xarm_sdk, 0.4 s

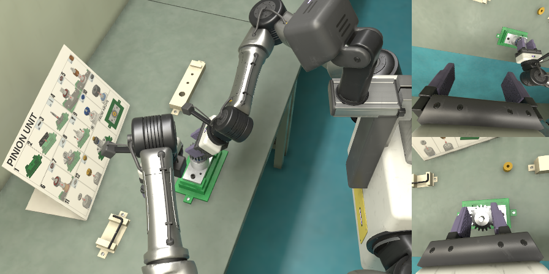R 465 -237 147, 63 -14 -77, -22 -98 -1, 40. L 492 6 399, 4 -8 -100, -29 -96 6, 94. Base. Camera 320 497 1285, 9 -55 -83, -100 -6 -6
right.set_servo_cartesian([465.0, -236.6, 147.1, -179.5, -39.9, -13.1])
right.set_gripper_position(365)
left.set_servo_cartesian([491.6, 6.3, 398.8, 176.5, -3.5, -16.5])
left.set_gripper_position(850)
base.move(0.0, 0.0, 0.0)

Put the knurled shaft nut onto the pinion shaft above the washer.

right.set_servo_cartesian([466.0, -237.9, 160.7, -179.7, -37.5, -12.8])
